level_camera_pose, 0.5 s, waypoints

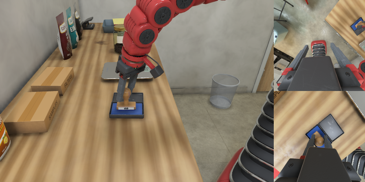R -40 354 554, -21 96 20, 70 0 71, 30. L 269 46 313, 0 100 0, -73 0 68, 80. Camera 415, 0 52 85, 100 0 0
R490588389479596520570500571030 L567511328500600500427500568080

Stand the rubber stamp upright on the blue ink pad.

R490589389479596521570500571074 L567512328
